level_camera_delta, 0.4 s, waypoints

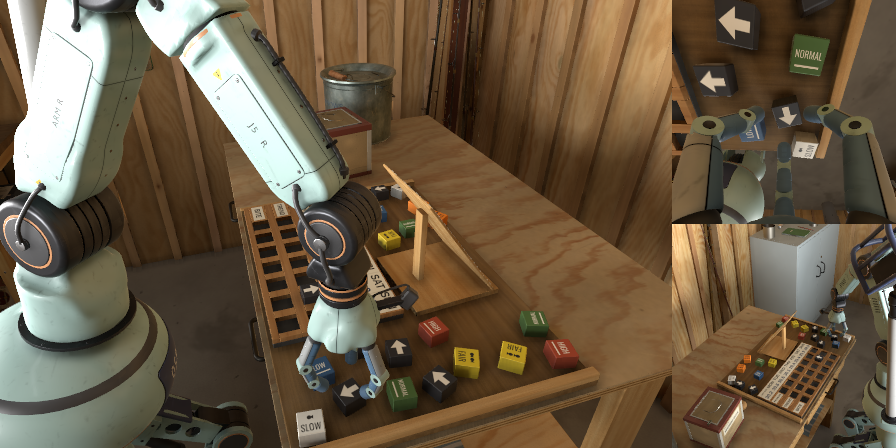R -7 519 431, 0 100 0, -21 0 -98, 52, tips 0 -34 147, 29 17 147, -29 17 147. Base. Camera 586, -2 53 85, 100 4 0

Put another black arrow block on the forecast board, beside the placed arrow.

R503522500500503500499t500502500i498498500m502498500 B500500500
